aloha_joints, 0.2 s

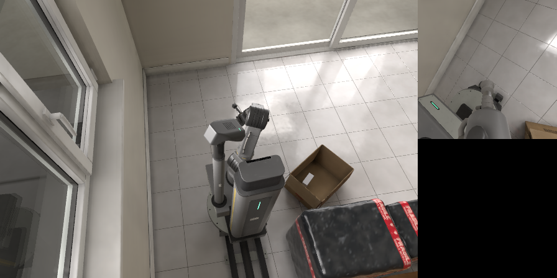R joints 65 12 41 138 45 37 -102, 399 -47 614, 30 46 -83, 66 -73 -16, 40. Torso joints 140. Base. Camera -622 282 2154, 52 -9 -85, -21 -98 -3
[1.137, 0.203, 0.710, 2.402, 0.788, 0.652, -1.787, 1.00, 0.140, 0.000, 0.000, 0.000]

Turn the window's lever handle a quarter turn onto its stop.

[1.139, 0.224, 0.714, 2.404, 0.785, 0.633, -1.793, 1.00, 0.161, 0.000, 0.000, 0.000]
